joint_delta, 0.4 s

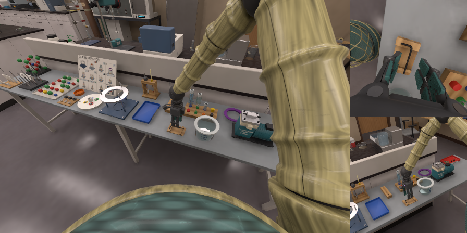R joints 130 -1 24 107 -36 -31 157, 685 -10 70, 0 0 -100, 94 -33 0, 47. Torso joints 622. Base. Head 0 46. Camera 131 -1 692, 70 0 -72, 0 -100 0

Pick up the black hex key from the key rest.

R489466471497545539465473 T499
